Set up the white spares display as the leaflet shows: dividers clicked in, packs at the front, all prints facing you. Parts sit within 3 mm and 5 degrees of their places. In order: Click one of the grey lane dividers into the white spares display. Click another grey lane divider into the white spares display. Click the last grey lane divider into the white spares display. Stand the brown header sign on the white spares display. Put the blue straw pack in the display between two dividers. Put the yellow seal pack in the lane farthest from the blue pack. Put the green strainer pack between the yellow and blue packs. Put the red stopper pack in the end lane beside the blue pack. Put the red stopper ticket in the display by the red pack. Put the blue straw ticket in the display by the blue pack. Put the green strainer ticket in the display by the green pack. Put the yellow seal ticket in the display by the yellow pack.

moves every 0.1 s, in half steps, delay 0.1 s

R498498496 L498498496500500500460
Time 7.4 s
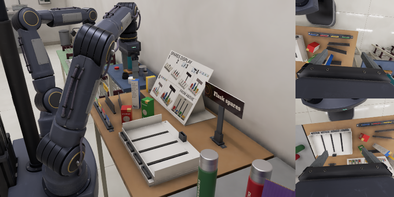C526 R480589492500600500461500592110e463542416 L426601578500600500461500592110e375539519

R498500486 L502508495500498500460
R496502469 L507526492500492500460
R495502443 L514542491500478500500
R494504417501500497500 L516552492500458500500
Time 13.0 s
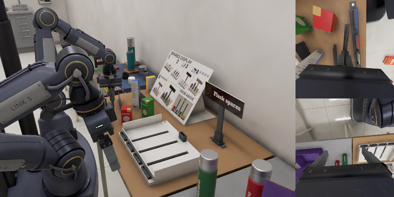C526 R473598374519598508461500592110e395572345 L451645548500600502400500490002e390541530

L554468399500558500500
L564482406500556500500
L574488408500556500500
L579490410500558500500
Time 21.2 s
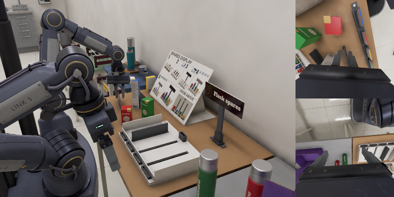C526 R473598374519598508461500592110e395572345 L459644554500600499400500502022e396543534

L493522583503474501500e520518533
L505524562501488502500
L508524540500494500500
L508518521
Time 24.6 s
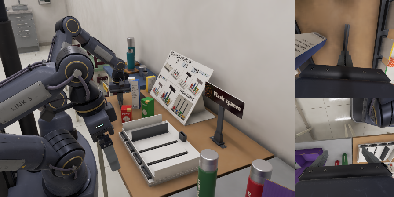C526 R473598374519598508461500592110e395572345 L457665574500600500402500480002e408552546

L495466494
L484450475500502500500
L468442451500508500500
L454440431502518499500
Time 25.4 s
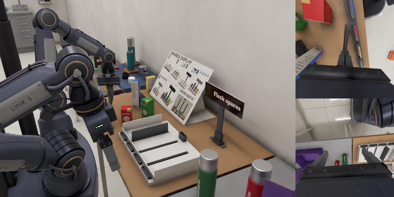C526 R473598374519598508461500592110e395572345 L446646555500600501400500500002e388542530

L535472395498546501500
L558484402498544501500
L572490409500544500500
L581494413500546500500
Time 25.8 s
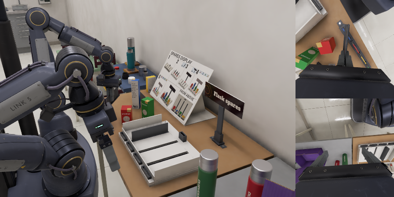C526 R473598374519598508461500592110e395572345 L453640533500600501405500532002e386541527

L583498417500546500500
L583500419499544498500
L583502419499544498500
L579504419501544497500
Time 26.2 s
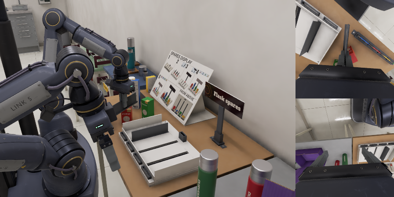C526 R473598374519598508461500592110e395572345 L471639515501600502422499563002e404543531

L578506417501544497500e595528495
L576508413499542498500
L574512412499536498500
L568516410499528498500
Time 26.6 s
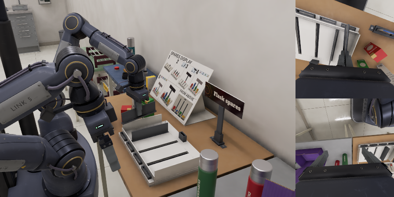C526 R474598374519598508461500592110e395572345 L488641496502600502447499585002e425549530

L564524410499518498500
L557538418499508498500
L547552431
L529556458
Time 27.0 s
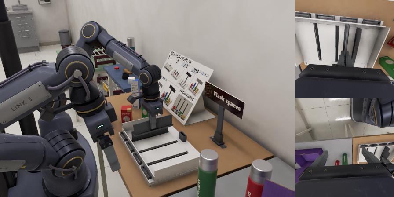C526 R474598374519598508461500592110e395572345 L503647476502600501460500592002e444557519

L511552481e532528487
L502532499
L499516503
hold
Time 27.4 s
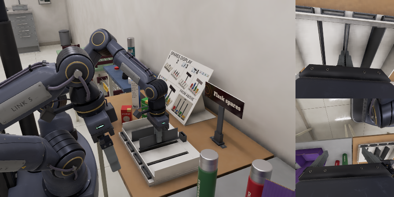C526 R474599374519598508461500592110e395572345 L507657470503600501460500592002e452563515

hold
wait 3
L496498502
L495498503
hold
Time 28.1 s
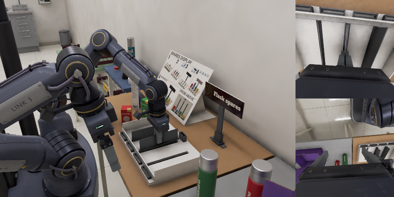C526 R474599374519598508461500592110e395572345 L507658470503600501460500592002e452563515

hold
hold
L499500503
L499506503500502500500
L498508501
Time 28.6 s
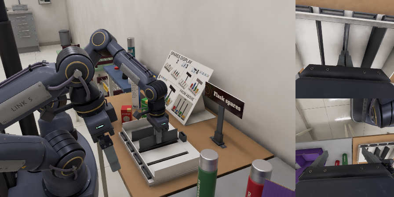C526 R474599374519598508461500592110e395572345 L507658471503600501460500592002e452563515

L493506499
L493504499
L496506502499500503500
L499506503
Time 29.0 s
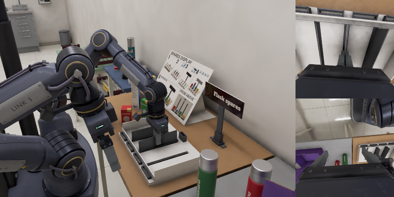C526 R474599374519598508461500592110e395572345 L506660470503600501461500592002e453563515

L501506502499500503500
L499506503499500503500
L499510503
L499512503
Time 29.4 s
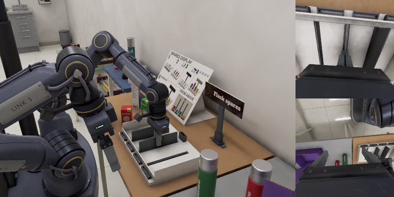C526 R474598374519598508461500592110e395572345 L506661471500600500461500592002e454565515

L499518503
L499522503
L499526503
L499530503
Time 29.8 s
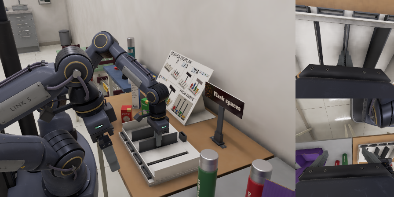C526 R473598374519598508461500592110e395572345 L506662470500600500461500592002e454565515

L501500502
hold
hold
hold
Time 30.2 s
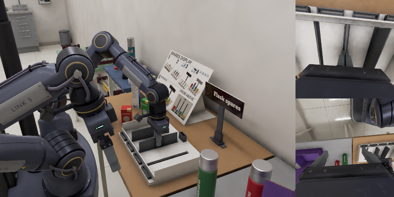C526 R474599374519598508461500592110e395572345 L506662470500600500461500592002e454565515

hold
hold
L499498503
L499494503
hold
hold
L498498501
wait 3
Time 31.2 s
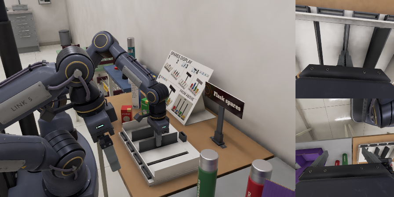C526 R474598374519598508461500592110e395572345 L506662470500600500461500592002e454565515

L498498501500500500516
hold
hold
hold
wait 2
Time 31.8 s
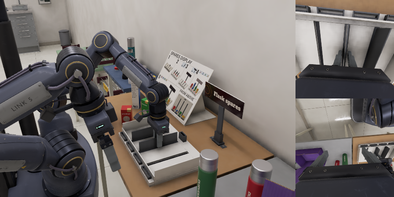C526 R474599374519598508461500592110e395572345 L506661470500600500461500592018e454565515

L496492502
L499474503
L499452503
L500438504
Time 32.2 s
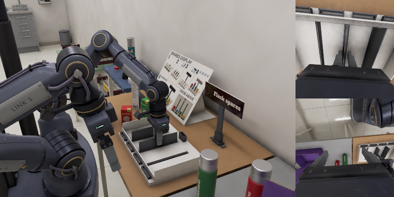C526 R474599374519598508461500592110e395572345 L506658471500600500461500592018e453564515

L502436519499504498500
L510452546501508497500
L520472577502518495504
L530490601504534489500
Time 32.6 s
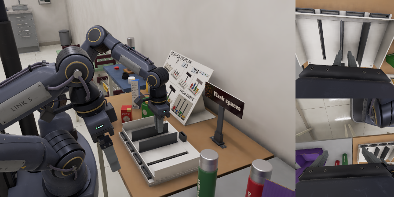C526 R474599374519598508461500592110e395572345 L508646477502600500465500594018e448560518

L532500611503548483500
L532506615502556481500e469512576
L530506616501562479500
L527504613499564478500
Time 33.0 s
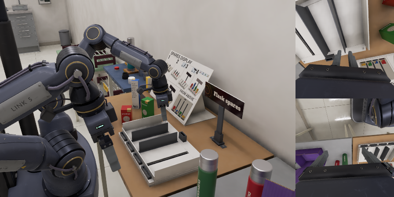C526 R474598374519598508461500592110e395572345 L516647501513599499501501600022e442561532

L521500616496564478500
L514498610492562479500
L509496613491564480500
L504494613489564481500e463566581
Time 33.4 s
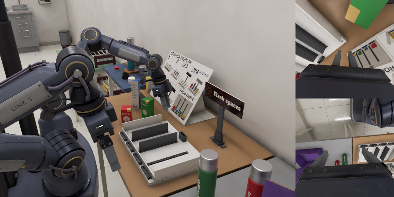C526 R474598374519598508461500592110e395572345 L520647526526596485548501588022e433567549

L496492610488562484500e472576573
L488490612486562484500
L482488612485560487500
L471488607487548491500
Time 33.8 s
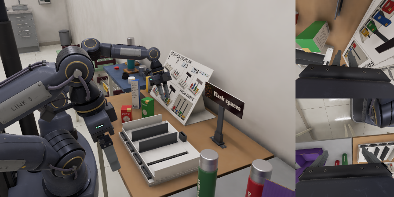C526 R474598375519598508461500592110e395572345 L519645551525590463582501557022e427582565

L454490599491534495500
L433490589496518497500
L417496572499506498500
L406502553
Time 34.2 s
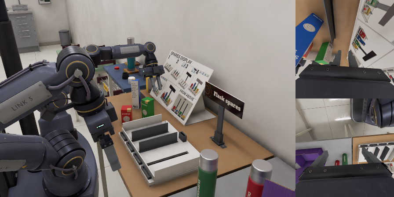C526 R474598375519598508461500592110e395572345 L508643572519586453592500539022e425591570

L412514535e422490521
L441528516e446504517
L468534508
L488524503
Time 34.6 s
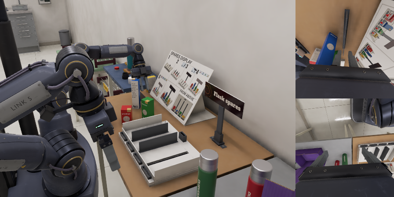C526 R473598375519598508461500592110e395572345 L492647579519586453592500538022e410590575

L496510500
L499502498
hold
hold
hold
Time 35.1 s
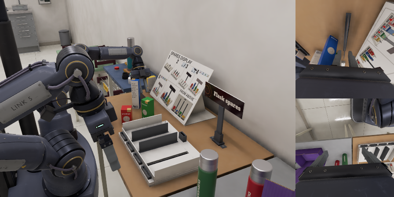C526 R473598375519598508461500592110e395572345 L491650579519586453592500538022e409591575

hold
L499498498
L500498496
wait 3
L500516500
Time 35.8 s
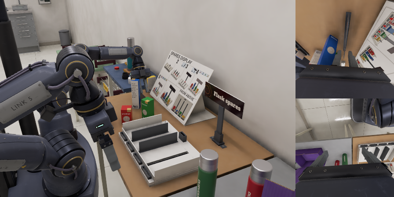C526 R474598375519598508461500592110e395572345 L492650578519586453592500538022e409591575

L500534500502500499500
L497544499
L497544499
L500538500
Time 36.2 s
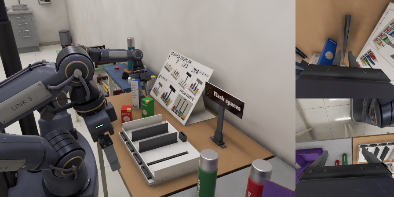C526 R474598375519598508461500592110e395572345 L492656578519587454592500538022e409593576

L500530500
L499518498
L499508498
hold
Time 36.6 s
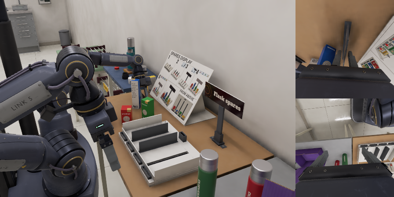C526 R474598375519598508461500592110e395572345 L492663579519587454592500538022e409597577

hold
L497498499500500500478
hold
hold
hold
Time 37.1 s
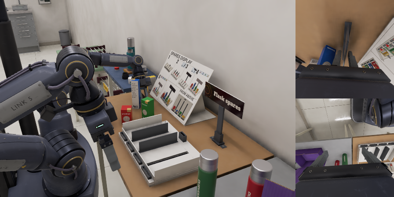C526 R473598375519598508461500592110e395572345 L492663579519587454592500538019e409597577

hold
hold
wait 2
L502484499
L510470498
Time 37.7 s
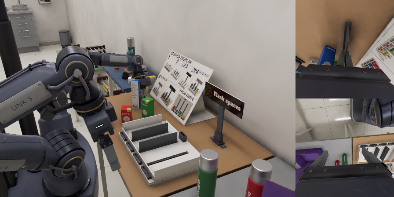C526 R474598375519598508461500592110e395572345 L492663579519587454592500538002e409597577

L532462498
L556460498
L576456493
L589450487
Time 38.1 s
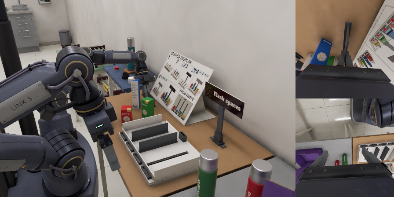C526 R473598375519598508461500592110e395572345 L498656578519587454592500538002e416596575

L585452465502496499500
L572460437502490499500
L558468416499480498500e511476486
L545476399499472498500e488466493
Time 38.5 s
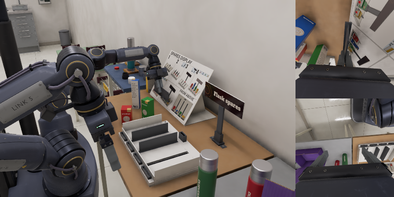C526 R474598375519598508461500592110e395572345 L517647571520587455591500541002e432595568

L535482391499464498500e477454493
L525486389499456498500
L520490387497454499500
L514494385497454499500
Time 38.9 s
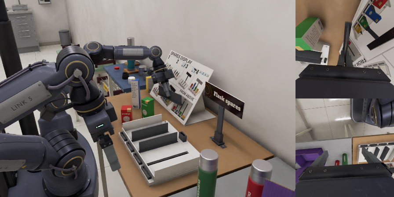C526 R474598375519598508461500592110e395572345 L525643548533587462577499564002e428585566

L510496385499452498500
L507494388499454498500
L504494390500454500500
L502494386500452500500
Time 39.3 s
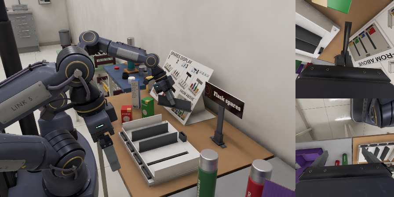C526 R474598374519598508461500592110e395572345 L529642523545586475550499586002e429570555

L497494386499452498500e527438397
L492494389497452499500
L486494390497454499500
L482494387499452498500
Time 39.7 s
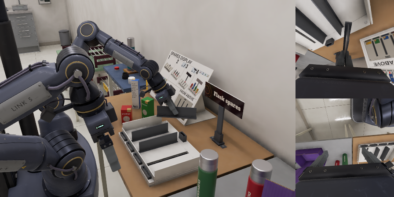C526 R474599374519598508461500592110e395572345 L528642499551586492517499599002e435556533

L474494388500452500500
L470496388500452500500
L467502392499458498500
L465514393499464498500e519508403
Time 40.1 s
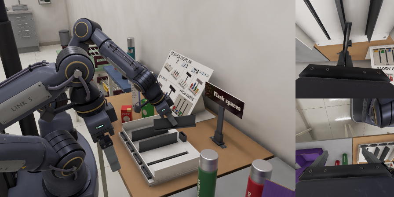C526 R474599374519598508461500592110e395572345 L524641474551585510482499598002e439550507

L467534407499474498500
L472552422500484500500
L483560455500492500500
L491556480
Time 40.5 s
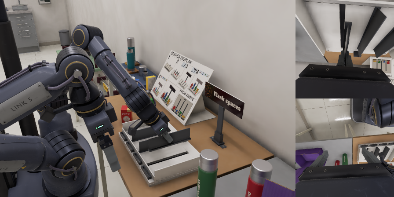C526 R474599374519598508461500592110e395572345 L517648454549585521462499593002e443553487

L496538497
L498516501
L498504501
hold
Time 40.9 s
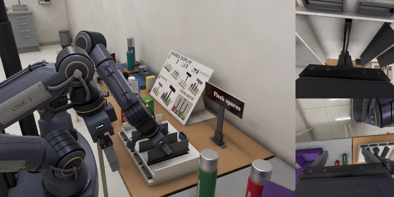C526 R474598374519598508461500592110e395572345 L516656451549585521461499592002e446557482

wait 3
L497498504
hold
hold
L499498503
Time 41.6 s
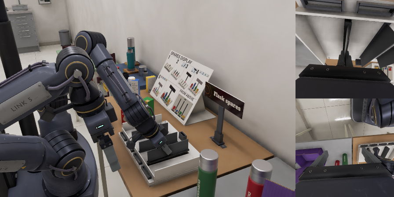C526 R474599374519598508461500592110e395572345 L516657451549585521461499592002e446557482

hold
L498500501
L498504501497498499500
L498508501
L496508500
L493506499
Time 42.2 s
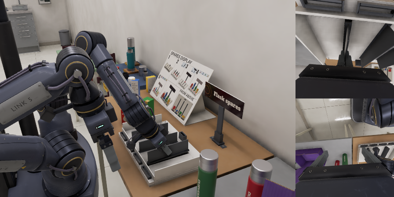C526 R474599374519598508461500592110e395572345 L516658452549585521460500592002e446557482

L495506498499500503500
L498506501497500504500
L498506501497500504500
L499506503499500503500
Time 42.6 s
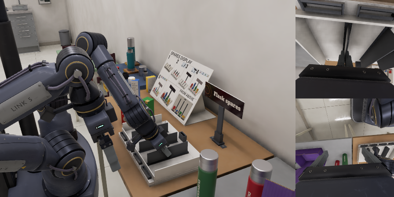C526 R474599374519598508461500592110e395572345 L516659451547586520460501592002e447557482

L499508503499500503500
L499510503
L499516503
L498520501
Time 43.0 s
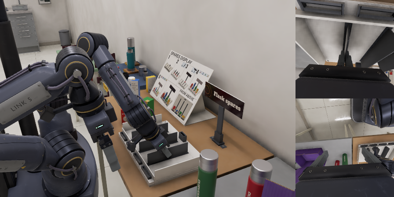C526 R473598374519598508461500592110e395572345 L516660451546586519460501592002e448558482

L499526503
L497530504
L501500502500500500500
L498498501500500500500
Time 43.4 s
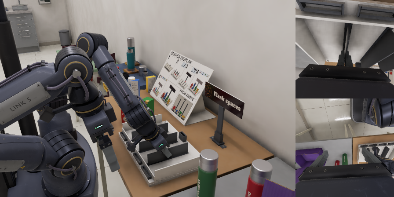C526 R473599374519598508461500592110e395572345 L516660451547586520460501592002e448558482

hold
hold
hold
hold
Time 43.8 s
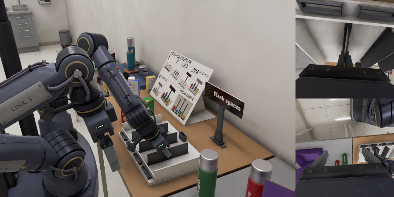C526 R474598374519598508461500592110e395572345 L516660451547586520460500592002e447558482

L498498501498500501500
L498496501
L498494501
hold
hold
L498498501500500500500
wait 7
L498498501500500500516
hold
hold
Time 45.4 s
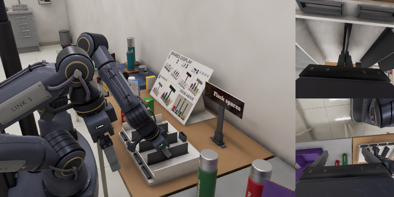C526 R474598374519598508461500592110e395572345 L516660451547586520460500592004e447558482

hold
L498496501
L496476502498500501500
L499454503
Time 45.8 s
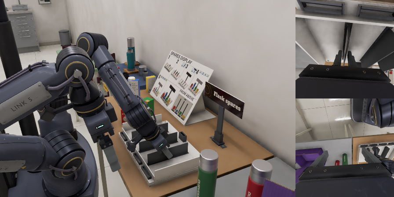C526 R474599374519598508461500592110e395572345 L516660451546586520460500592018e447558482

L503440505
L514436511
L541436527502500495500
L567444544506500489534
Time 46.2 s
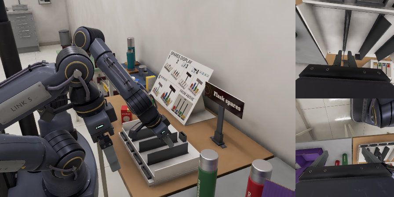C526 R473598374519598508461500592110e395572345 L518647453546586519460501592018e444554487

L592452559509500478500
L604462566513500472500
L606470565509500478500
L606476565505500487500e543536522
